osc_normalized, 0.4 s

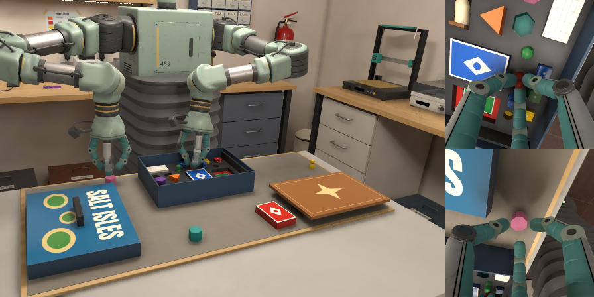R 304 -309 63, 0 0 -100, -92 40 0, 34, tips 0 -25 146, 21 12 146, -21 12 146. L 365 -84 58, 14 -19 -97, -79 -61 1, 10, tips 0 13 146, 11 -7 146, -12 -6 146. Base. Camera 1250 -614 501, -76 54 -36, 56 82 6

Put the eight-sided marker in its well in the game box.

[0.000, 0.000, -0.141, 0.002, 0.002, -0.061, 0.56, 0.000, -0.004, 0.005, 0.004, -0.002, 0.006, -0.004, -0.002, 0.006, 0.000, 0.000, 0.000, 0.000, 0.000, 0.000, 1.00, 0.000, 0.000, 0.000, 0.000, 0.000, 0.000, 0.000, 0.000, 0.000, 0.000, 0.000, 0.000]
